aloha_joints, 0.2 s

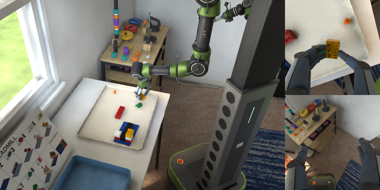R joints 25 -10 127 55 -92 62, 512 -273 362, 72 1 -69, 1 -100 0, 126, tips 0 -75 146, 12 74 147, -12 74 147. L joints 48 -9 87 32 -97 53, 316 394 59, 5 7 -100, 24 -97 -5, 25, tips 0 21 144, 12 -22 146, -12 -22 147. Torso joints 829. Base. Camera -880 1024 1166, 69 -36 -63, -44 -90 4
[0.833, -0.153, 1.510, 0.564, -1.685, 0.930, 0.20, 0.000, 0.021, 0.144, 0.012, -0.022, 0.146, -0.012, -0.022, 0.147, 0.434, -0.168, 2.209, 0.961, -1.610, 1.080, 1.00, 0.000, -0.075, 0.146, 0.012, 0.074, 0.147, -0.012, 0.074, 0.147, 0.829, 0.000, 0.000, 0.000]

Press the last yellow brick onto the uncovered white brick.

[0.995, -0.148, 1.545, 0.406, -1.814, 0.615, 0.09, 0.000, -0.003, 0.133, 0.012, 0.000, 0.138, -0.012, 0.001, 0.138, 0.433, -0.167, 2.207, 0.960, -1.609, 1.081, 1.00, 0.000, -0.075, 0.146, 0.012, 0.074, 0.147, -0.012, 0.074, 0.147, 0.829, 0.000, 0.000, 0.000]
